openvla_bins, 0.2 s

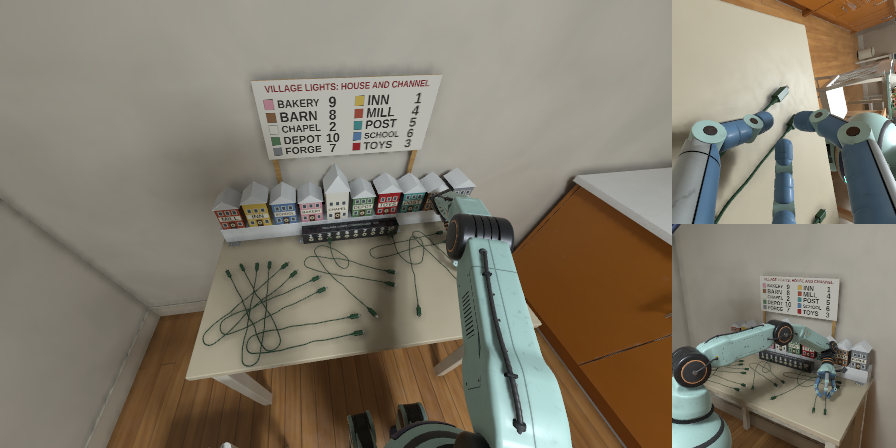R 470 154 760, 37 92 -12, -58 13 -81, 23, tips 0 -20 146, 17 9 147, -17 10 146. Base. Camera 1503, 0 -70 -71

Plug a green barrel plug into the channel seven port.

135 135 123 128 128 128 41 128 128 128 128 128 128 128 128 128 128 128 128
